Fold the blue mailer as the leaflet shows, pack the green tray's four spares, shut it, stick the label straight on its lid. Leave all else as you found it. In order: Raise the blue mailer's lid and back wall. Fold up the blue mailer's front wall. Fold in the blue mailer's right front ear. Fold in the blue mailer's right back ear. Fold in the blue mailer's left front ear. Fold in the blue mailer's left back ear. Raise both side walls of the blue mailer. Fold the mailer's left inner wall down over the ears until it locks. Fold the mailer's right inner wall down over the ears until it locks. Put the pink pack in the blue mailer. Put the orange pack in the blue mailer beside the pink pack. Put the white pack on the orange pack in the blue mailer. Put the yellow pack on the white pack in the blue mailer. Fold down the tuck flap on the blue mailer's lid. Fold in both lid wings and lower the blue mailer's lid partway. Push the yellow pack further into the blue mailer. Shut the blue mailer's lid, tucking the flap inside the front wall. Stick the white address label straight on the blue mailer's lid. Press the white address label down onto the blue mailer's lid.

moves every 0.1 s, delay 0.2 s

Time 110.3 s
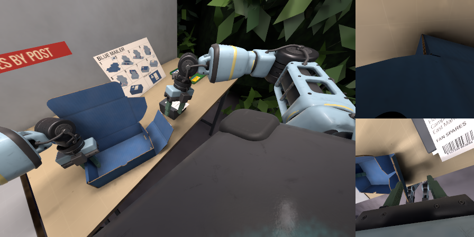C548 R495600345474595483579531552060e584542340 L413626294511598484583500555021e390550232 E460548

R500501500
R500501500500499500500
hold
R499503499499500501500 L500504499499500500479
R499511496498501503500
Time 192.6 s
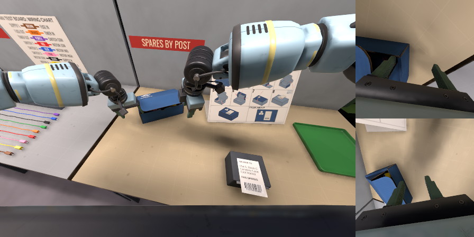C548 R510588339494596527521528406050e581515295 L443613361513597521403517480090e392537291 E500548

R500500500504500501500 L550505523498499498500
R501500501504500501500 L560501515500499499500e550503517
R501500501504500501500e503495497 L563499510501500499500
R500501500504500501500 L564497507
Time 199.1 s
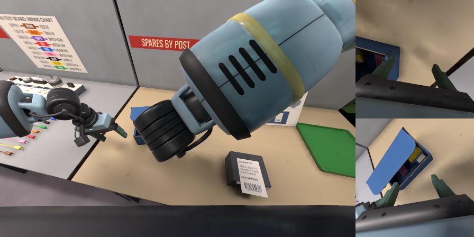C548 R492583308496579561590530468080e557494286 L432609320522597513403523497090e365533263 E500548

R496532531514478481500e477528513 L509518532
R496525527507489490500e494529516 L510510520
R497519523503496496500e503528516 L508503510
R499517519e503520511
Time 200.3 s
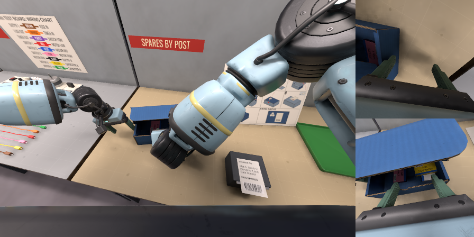C548 R489604327492564576599500510080e545512295 L435617336522597513403523497090e374536276 E500548

R498518521e505524509 Le501499501
R498517520e501519506
R498513518
R498513513
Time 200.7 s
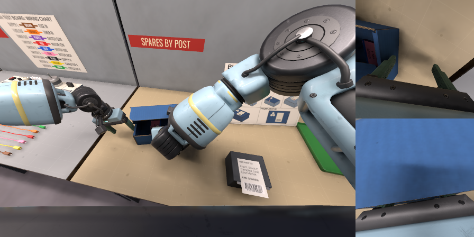C548 R487610336492564576599500511080e546521298 L435617336522597513403523497090e374536276 E500548

R499508509
R499504505e505508503
hold
R500501501
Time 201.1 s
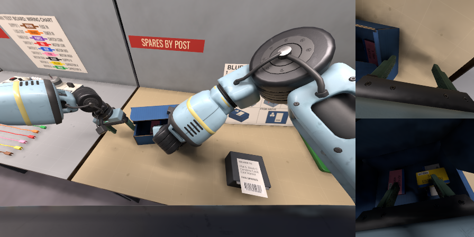C548 R487616341492564576599500511080e546526299 L435618336522597513403523497090e375536276 E500548

hold
hold
hold
R500501501
R500502503
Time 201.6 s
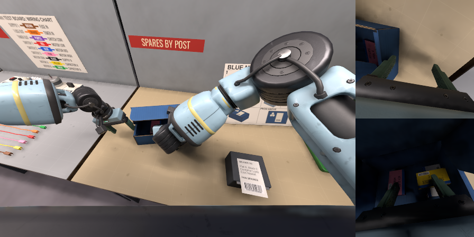C548 R487616341492564576599500511080e547528300 L435617336522597513403523497090e375536276 E500548

R500503504
R500503503
R499503503
R499502503
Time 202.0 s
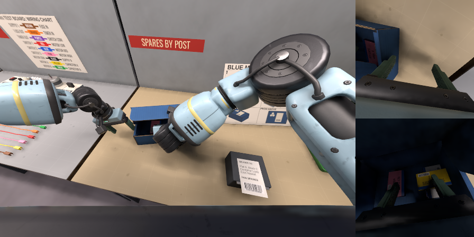C548 R487617343492564576599500511080e547529300 L435617336522597513403523497090e375536276 E500548

R500502503
R500503502
R500500500
hold
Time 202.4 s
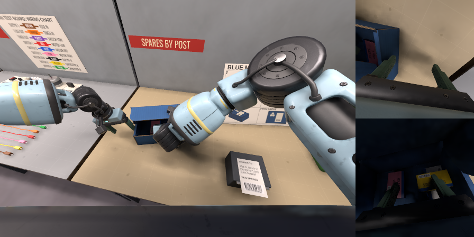C548 R486617344492564576599499511080e547529300 L435617336522597513403523497090e375536276 E500548

hold
R500501500
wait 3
R499502499
R496502499
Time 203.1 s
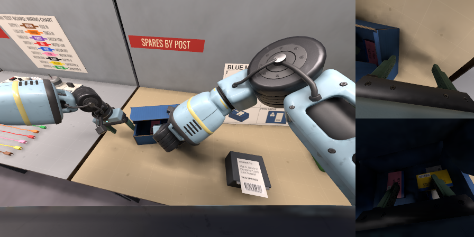C548 R486617344492564576599499511080e547529300 L435617336522597513403523497090e375536276 E500548

R494502499
R493502499
R492502499e501510502
R492502499e504513503
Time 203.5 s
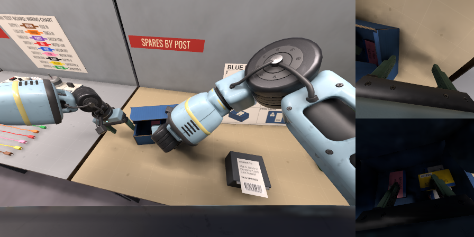C548 R485617343492564576599499511080e545530300 L435617336522597513403523497090e375536276 E500548

R493502499e502510502
hold
hold
hold
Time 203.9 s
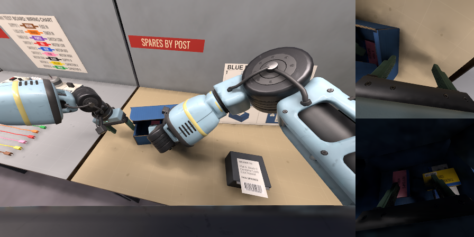C548 R482617343492564576599499511079e546533301 L435617336522597513403523497090e375536276 E500548

R500499498
R500497495499500502500
R501493492
R502490488
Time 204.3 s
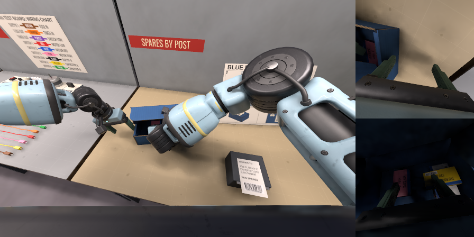C548 R482617342492564576599499511080e545533301 L435617336522597513403523497090e375536276 E500548

R503485482
R504480476
R508476472
R510474469500500499500
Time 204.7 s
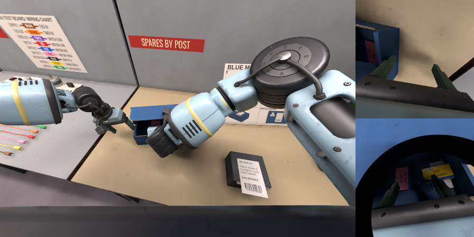C548 R483611336491564576599501511080e547530300 L435617336522597513403523497090e375536276 E500548

R511474470
R510475471
R509480476
R507485482
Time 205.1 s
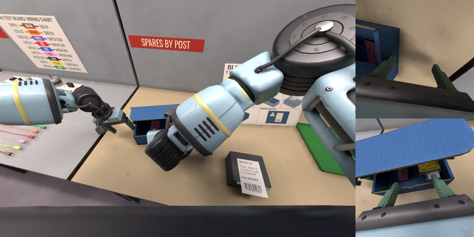C548 R487599321491564576599500511080e551518298 L435617336522597513403523497090e375536276 E500548

R504491490
hold
hold
hold
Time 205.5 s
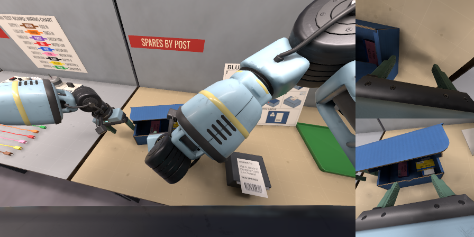C548 R489595316491564576599500511080e552515297 L435617336522597513403523497090e375536276 E500548

R500510504497501500525
R499520509494501500500
R498525519493500499500
R497525528493500499500
R497525530494500500500
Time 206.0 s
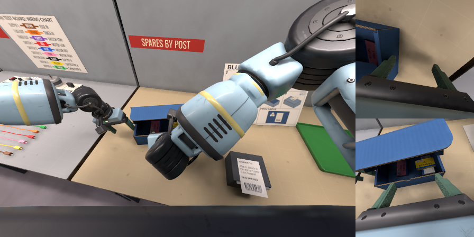C548 R489599318492568573599501510104e553518298 L435617336522597513403523497090e375536276 E500548

R497524528495500500500e500515504
R497523524496500500500
R497520519
R498517514
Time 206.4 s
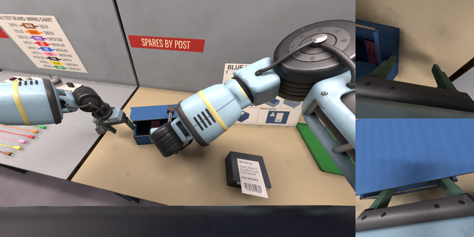C548 R488610330493574567600500510105e554525300 L435617336522597513403523497090e375536276 E500548

R499513511
R499507508501499500500
R497502506503499500500
R496501506504500501500
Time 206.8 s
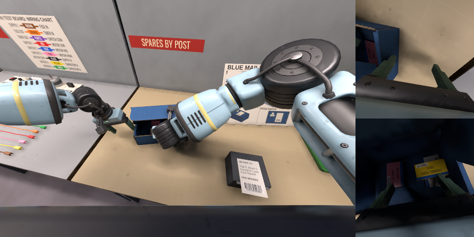C548 R487618337493575565600501510105e553531301 L435617336522597513403523497090e375536276 E500548

R495501505504500501500
R494501506504500501500
R493501507505500501500
R493501507505500501500
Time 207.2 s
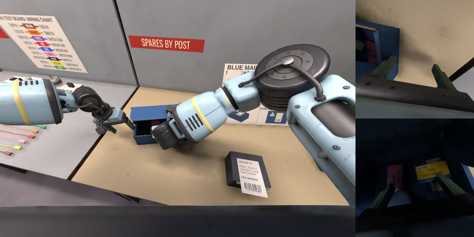C548 R485618340493571570599500510105e550533302 L435617336522597513403523497090e375536276 E500548

R494500506504500501500
R495500505503500501500
R496500504503500501500
hold
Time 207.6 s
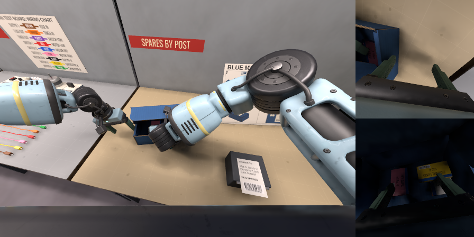C548 R483618342493567574600500510105e548534301 L435617336522597513403523497090e375536276 E500548

hold
hold
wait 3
R501501501
hold
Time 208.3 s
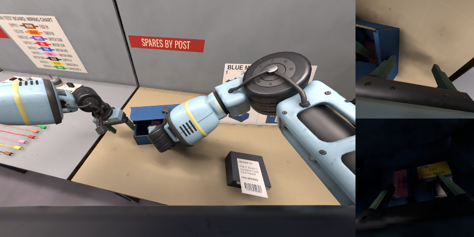C548 R482618344492565576600501510104e547535301 L435617336522597513403523497090e375536276 E500548

hold
R500501500
R500500499
R501496495500500500500
R502491491501501500500
R503485483
R504480475501500500500
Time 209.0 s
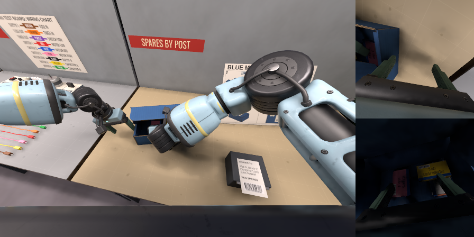C548 R483616341493564576600500509105e547534301 L435617336522597513403523497090e375536276 E500548

R505475470
R506472467
R507470466
R506470466499501500500
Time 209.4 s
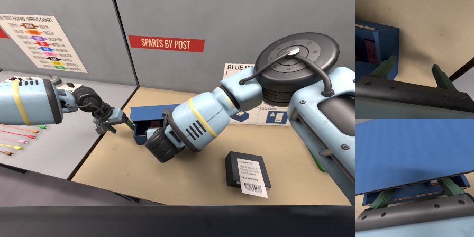C548 R484607331492564577600501510105e549528300 L435617336522597513403523497090e375536276 E500548

R504471467e500476493
R503475471e497478492 Le500499500
R502485483500500499500e497489495
Re498497498
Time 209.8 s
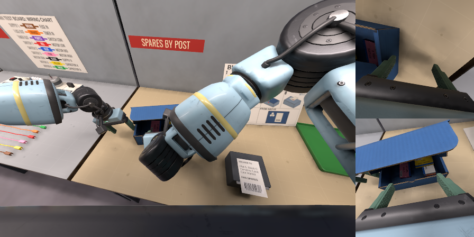C548 R487594315492564576600501509105e550516297 L435617336522597513403523497090e375536276 E500548

R500500500
hold
hold
hold
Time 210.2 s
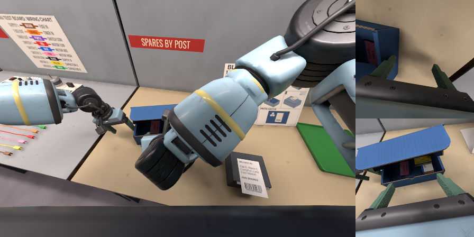C548 R487592313493564576600500509105e550515296 L435617336522597513403523497090e375535276 E500548

R499500500
hold
hold
hold
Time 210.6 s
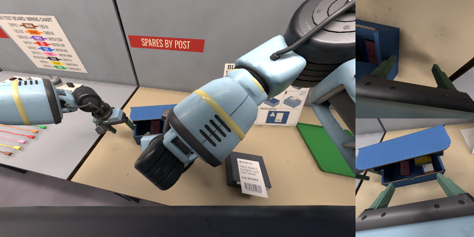C548 R487592313493564576600500509105e549514296 L435617336522597513403523497090e375535276 E500548

R502494496496506506460 L488494502
R504489492492512511460 L476489505501500501500
R505487490491514513460 L474488512503498504500
R505488491491514513465 L479491519505496508500
R505486495490517514500 L482492530506496510500
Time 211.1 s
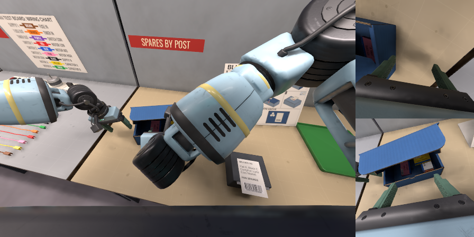C548 R488589311494569572599511498078e554515297 L428614337521597514402521497090e372535273 E500548

R504485499489519515500 L485493538506496509500
R502485502488522515500 L493499543501498504500
R501486505488524515500 L502506543496500498500
R500486509488525514500 L510510541494500494500
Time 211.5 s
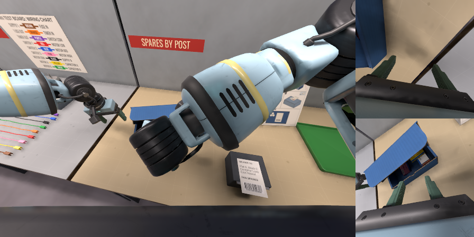C548 R489584309495577564592528473050e560515298 L422611349509597522401511493090e376533276 E500548

R499486511488525514500 L517509536494500493500
R498487512487526514500 L528506526497501495500e535511524
R498488514487526514500 L539503516500501497500
R497489519487524511500 L544500508501500498500
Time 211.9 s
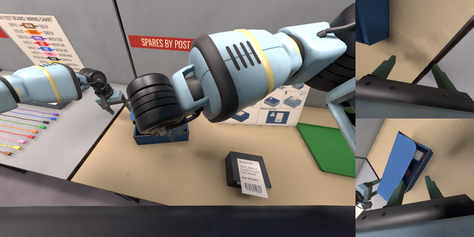C548 R490577313498588548564538433050e566519299 L427615368516598514402517491090e394541291 E500548

R496491524486522508500 L547499504501499497500
R495494529485521505500 L547499502
R495497530486519504500 L546499501500500498500
R495501526489515503500 L541498499
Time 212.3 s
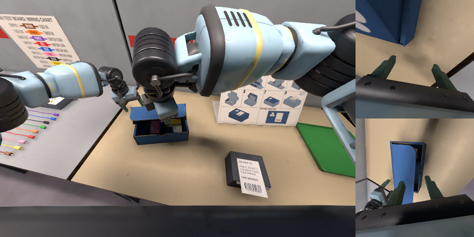C548 R488573321498595531534530411050e566522300 L443615371519597514403521492090e401542296 E500548

R496505522492511502500 L536497497
R496512519496506501500 L532497496
R498517516 L529498496
R499512510500500500500 L518499497
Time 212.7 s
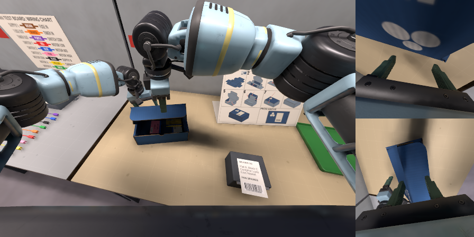C548 R487573332499599514510514401050e560526301 L461614370521597514403522492090e411541299 E500548

R500504504 L506499498
hold
L499500500
hold
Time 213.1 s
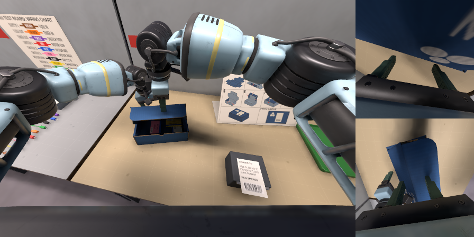C548 R486578336499599512508512401050e557529301 L469613369521597514403522492090e415541300 E500548

hold
hold
hold
L501500500
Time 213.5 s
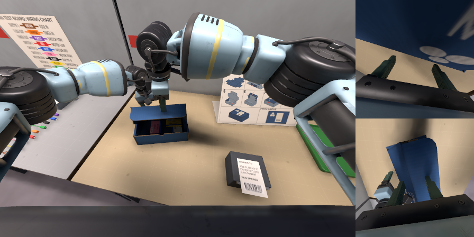C548 R486578336499599512509513401050e558529301 L469613369521597514403522492090e415541300 E500548

R501500500
hold
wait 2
R500504499499499500500 L502500498500499500500
R501508499498499500500 L504500497500498500500
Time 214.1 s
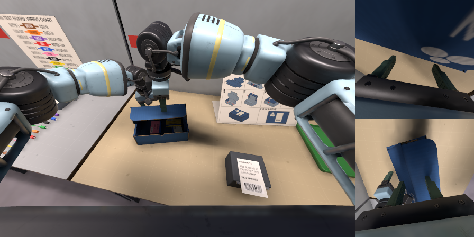C548 R486578336499599513509513401050e558529301 L470613369521597514403522492090e415541300 E500548

R501510500499499500500 L505500496
R501509501 L505500496
R501507501 L504500496
R500506500 L503500497
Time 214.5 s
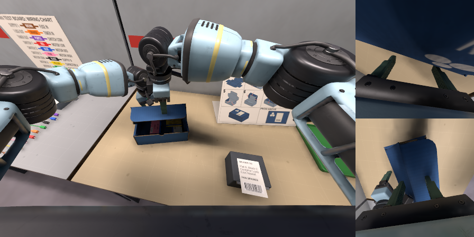C548 R487581336499599511510511401050e558530302 L471613368521597514403522490090e415540300 E500548

R500505497504500501500 L502500498
R500506495508500501500
R500506495510500501500
R500506496511500501500e509494499
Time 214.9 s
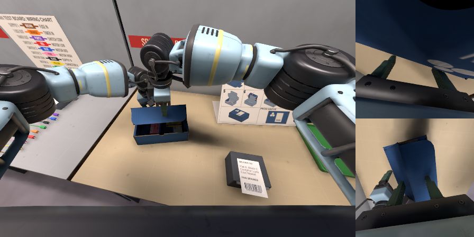C548 R487583335498599515510515402050e559531302 L472614366521597514403522490090e415540300 E500548

R501505497510500501500 L500500500e501496500
R501505497510500501500
R501505498510500501500 L500499499
R501506498510500501500 L500500497
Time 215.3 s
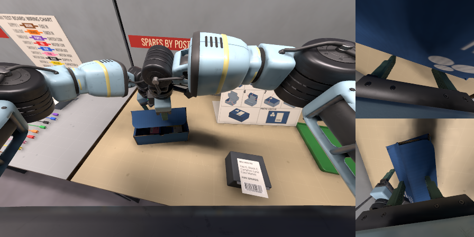C548 R487585334497595530509530405050e563529302 L472613366521597514403523490090e415539300 E500548

R500505498509500501500 L500500498
R500505499508500501500 L500500498
R500506501507500501500
R500507502507500501500
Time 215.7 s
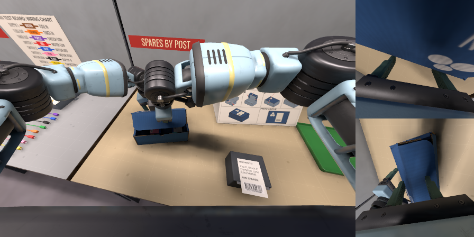C548 R487587333495590544509544411050e565529301 L472613366521597514403523490090e415538300 E500548

R500510503508500500500
R500511504508500500500 L500501500
R500510505508500501500
R499508507508500501500
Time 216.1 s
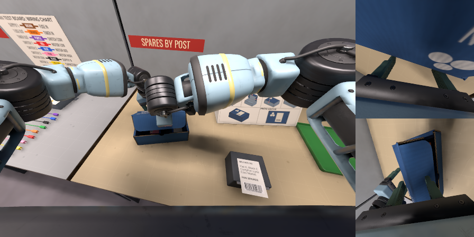C548 R487591334495584554508554416050e565529302 L472613365521597514403522490090e415538300 E500548

R499504507506500501500
R499500505505500501500
hold
hold
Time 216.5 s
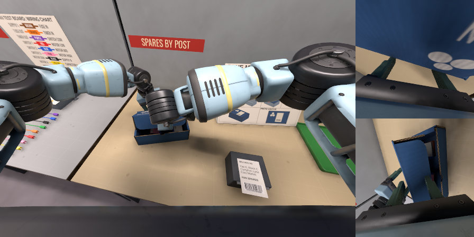C548 R487593336493579561507562422050e564531302 L472613365521597514403522490090e415538300 E500548

R500500502
hold
hold
hold
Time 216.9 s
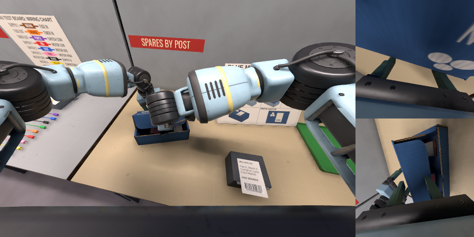C548 R487593336493578563507563423050e565531302 L472613365521597514403522490090e415538300 E500548

R501505501494499499500
R502509501489497498500
R502512500
R501514498499500500500
R501516497502500500500
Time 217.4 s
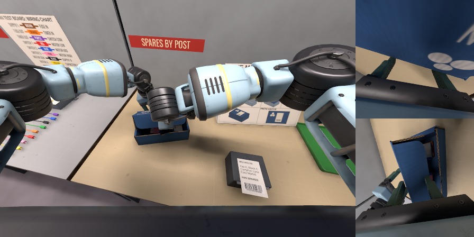C548 R487595336493582556510557418050e565532302 L472613365521597514403522490090e415538300 E500548

R501515497
R501515497493500499500
R501514496483500498500 L500499500
R501512496479500498500 L494491503500499500500
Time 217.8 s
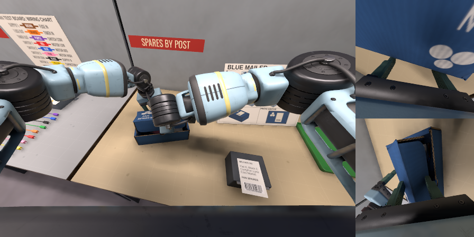C548 R487601334493583556511556418051e565536303 L472613365521597514403522490090e415538300 E500548

R501511496478500497500 L488483506500498500500
R500509496477500497500 L483480506499498501500
R500508497477501497500 L481482503498499503500
R500508498478501497500 L477485499496500506500
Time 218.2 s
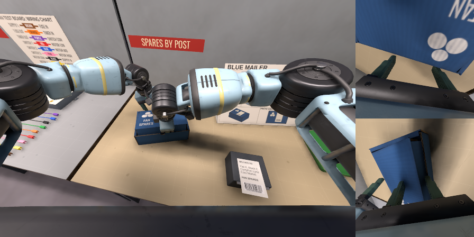C548 R488604333496594533512533407051e564538303 L470610366521597515403522489090e413536299 E500548

R500507499481500497500 L474487495495501508500
R500507500485500498500 L473488493494501508500
R499507500489500499500 L473488493494500508500
R500506500493500500500 L474488494494500508500
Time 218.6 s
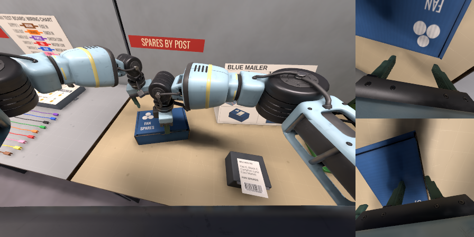C548 R488607332500600503512503401050e559543303 L460603366513599510402514488090e411532298 E500548

R500504500496500500500 L477489494494500508500
L485493496
hold
hold
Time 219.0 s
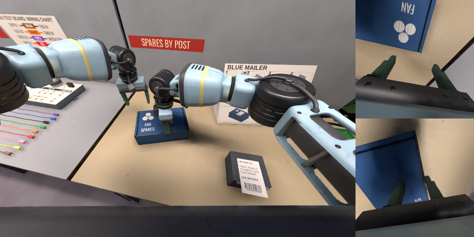C548 R488609332501600491512491401049e555546303 L448597363501600501401501487090e410529297 E500548

hold
hold
hold
L500501502
hold
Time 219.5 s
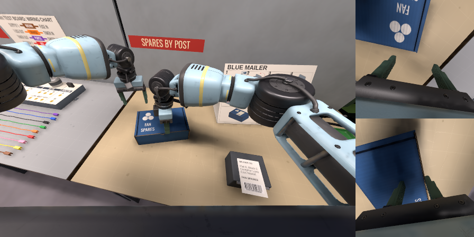C548 R488609332501600492512492401049e555546303 L448597363500600500401500487090e409529297 E500548

hold
hold
R500487500498500500460
R504472500499500500460e504482500
R516467502502501500460
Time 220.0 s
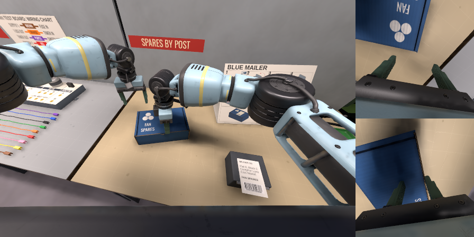C548 R488609332501600492512492401049e556546303 L448597363500600500401500487090e410529297 E500548

R530475504505502500500
R546484507508503500500
R558489510511503500500
R563491511512504499500
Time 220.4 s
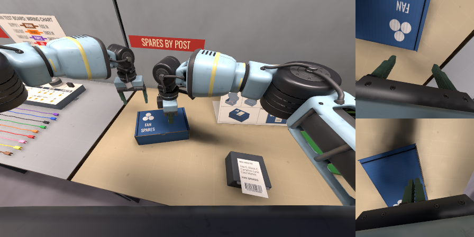C548 R495597333501600495510495401000e563538303 L448597363500600500401500487090e410529297 E500548

R563491510511504499500
R563491510511504500500
R564492511512504500500e555492474
R563492511512504499500
